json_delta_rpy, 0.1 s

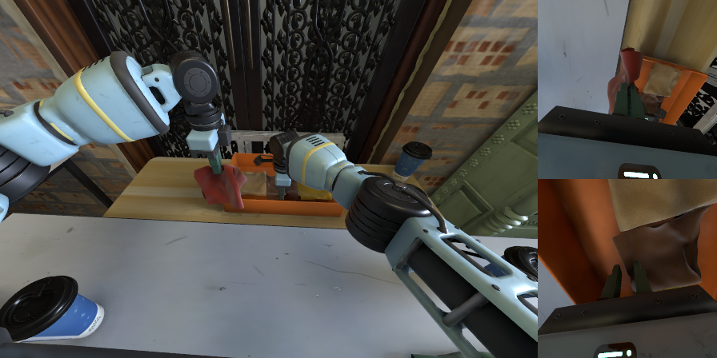R 643 -18 9, -4 0 -100, 100 0 -4, 22. L 545 152 212, 0 1 -100, 100 1 0, 2. Base. Head 3 45. Camera 211 4 514, 71 4 -71, 5 -100 0

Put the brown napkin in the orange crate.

{"right": {"position": {"x": -1.5, "y": 0.2, "z": 15.6}}, "left": {"grip": 0.00}}
